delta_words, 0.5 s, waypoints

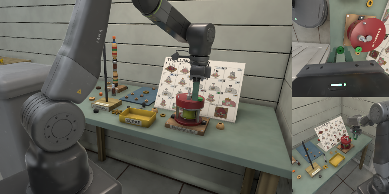R 191 244 717, 0 100 0, 29 0 96, 24. Base. Camera 417, 1 33 94, 100 -2 0

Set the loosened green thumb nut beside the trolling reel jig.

R right 16 down 104 near 35 cw 56 close 24
